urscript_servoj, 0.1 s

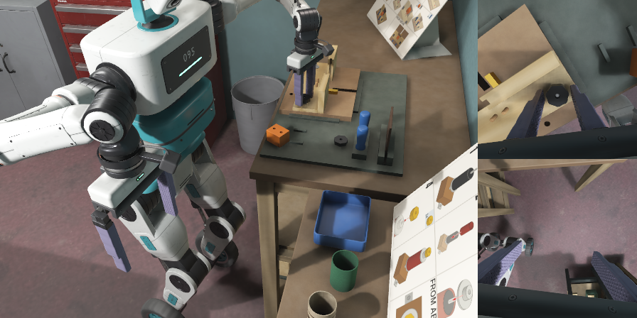R joints -4 105 26 105 -69 106 -158, 346 -448 1101, 0 0 -100, 0 -100 0, 128. L joints 92 83 -94 131 89 -88 -143, 322 333 913, 0 -1 -100, -20 -98 1, 48. Torso joints 356. Base. Camera 775 -795 1707, -41 64 -65, 87 48 -7
servoj([-0.0731, 1.8318, 0.4593, 1.8322, -1.2054, 1.8573, -2.7564]) # right
rq_move(0) # right
servoj([1.5975, 1.4439, -1.6335, 2.2923, 1.5555, -1.5380, -2.4989]) # left
rq_move(159) # left
set_torso([0.356])
set_base([0.000, 0.000, 0.0000])

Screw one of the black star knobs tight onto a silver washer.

servoj([1.5717, 1.4466, -1.6071, 2.2951, 1.5512, -1.5383, -2.0013]) # left
set_base([0.000, 0.000, -0.0003])
